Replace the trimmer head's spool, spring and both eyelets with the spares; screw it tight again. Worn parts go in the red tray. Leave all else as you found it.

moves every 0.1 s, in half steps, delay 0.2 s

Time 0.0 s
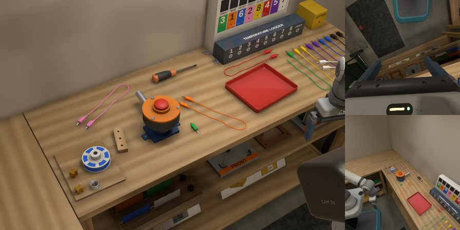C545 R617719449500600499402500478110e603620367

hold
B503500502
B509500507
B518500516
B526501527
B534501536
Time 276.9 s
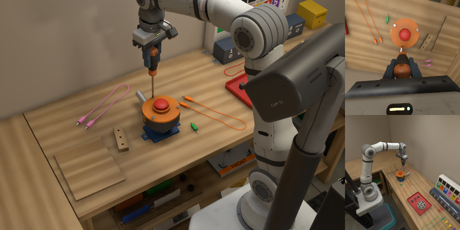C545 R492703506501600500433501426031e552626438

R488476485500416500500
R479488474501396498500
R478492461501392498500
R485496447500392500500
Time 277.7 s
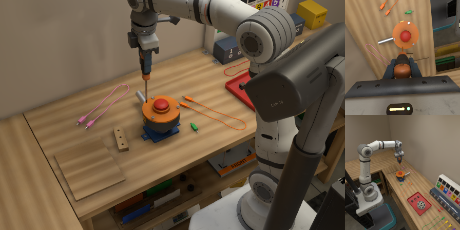C545 R488698492500600500553500415031e556623430

R535504468500392500500
R529506481499392497500
R523506491499400497500
R511504498500436500500
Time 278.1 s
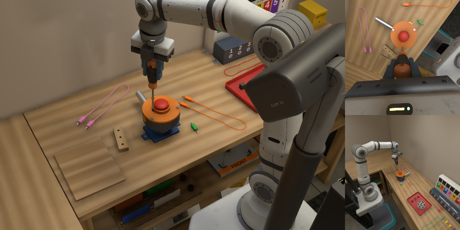C545 R495699484500600500598500479031e562621423

R504502501500476500500
hold
hold
R487502494
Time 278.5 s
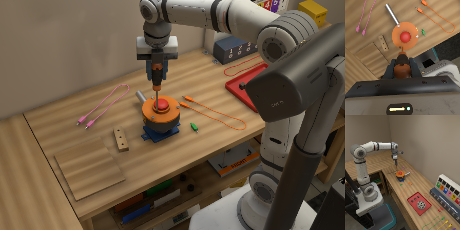C545 R497700484500600500600500507031e563621423

R481506490
R484508492
R494508498
R500510500
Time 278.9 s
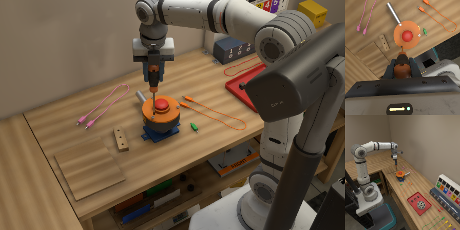C545 R494701483501600500600499507031e562621423

R500512500500506500500
R500508500500544500500
R500506500500586500500
R499506502500610500500
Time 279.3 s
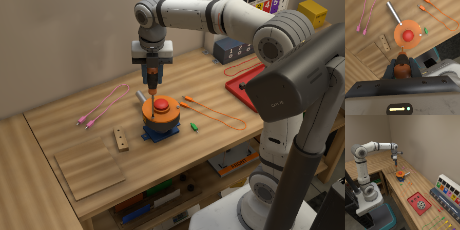C545 R494702483500600500599500486031e561621424

R500506500500616500500
R500506500500618500500
R500506500500620500500
R499506502500620500500
